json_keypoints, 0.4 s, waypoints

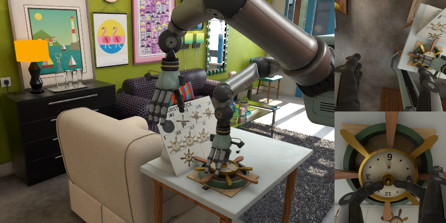R 433 65 56, -4 2 -100, -5 100 2, 20, tips 0 -22 129, 23 94 137, 0 15 130, -23 93 137. L 479 365 351, 0 0 -100, 9 -100 0, 126, tips 0 76 145, 23 -74 147, 0 -74 147, -23 -74 147. Base. Camera -109 1090 640, 61 -74 -29, -77 -64 1
{"right": {"points": [437.4, 62.8, 175.4, 433.9, 45.5, 55.1, 432.1, 85.1, 56.0], "thumb": [0.0, -22.4, 128.9], "index": [23.0, 93.8, 136.6], "middle": [0.0, 14.9, 130.5], "ring": [-23.0, 92.5, 137.2]}, "left": {"points": [478.9, 364.7, 470.5, 485.4, 292.4, 350.3, 471.7, 437.8, 350.8], "thumb": [0.0, 75.7, 144.9], "index": [23.0, -74.0, 146.6], "middle": [0.0, -74.0, 146.6], "ring": [-23.0, -74.0, 146.6]}, "base": [0.0, 0.0, 0.000]}

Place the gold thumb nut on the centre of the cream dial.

{"right": {"points": [431.0, 59.5, 175.3, 416.6, 52.3, 54.9, 445.2, 76.6, 55.9], "thumb": [0.0, -21.4, 128.8], "index": [23.0, 99.7, 131.7], "middle": [0.0, 14.3, 130.5], "ring": [-23.0, 97.2, 133.5]}, "left": {"points": [478.7, 364.9, 470.5, 485.3, 292.5, 350.2, 471.5, 438.0, 350.8]}, "base": [0.3, 0.4, -0.001]}
